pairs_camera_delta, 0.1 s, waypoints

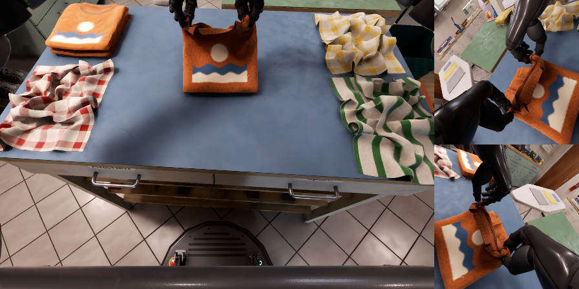R 79 -304 509, 7 55 83, -56 -67 49, 2, tips 15 40 122, 21 57 124, 4 58 125, -12 54 122, -27 56 110. L -77 -306 508, -6 56 83, -52 69 -51, 1, tips 15 -35 124, 21 -50 125, 5 -52 125, -13 -46 122, -28 -49 109. Base. Head 0 56. Camera 1297, 0 -47 -88

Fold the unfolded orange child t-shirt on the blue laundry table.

R: position x=+0 y=-18 z=+42 rotation rx=+2.8 ry=-0.3 rz=+2.6 grip=-2 thumb thumb_x=+0 thumb_y=+5 thumb_z=-2 index index_x=+0 index_y=-3 index_z=-1 middle middle_x=+0 middle_y=-1 middle_z=-1 ring ring_x=+0 ring_y=+0 ring_z=+0 little little_x=+0 little_y=+0 little_z=+0 | L: position x=+0 y=-18 z=+42 rotation rx=+3.0 ry=+0.5 rz=-2.6 grip=-1 thumb thumb_x=+1 thumb_y=-10 thumb_z=-3 index index_x=-1 index_y=+8 index_z=-3 middle middle_x=-1 middle_y=+2 middle_z=-1 ring ring_x=+0 ring_y=+0 ring_z=+0 little little_x=+0 little_y=+0 little_z=+0 | base forward=+0 left=+0 turn_left=+0.0 | head pan=+0.9 tilt=-0.9
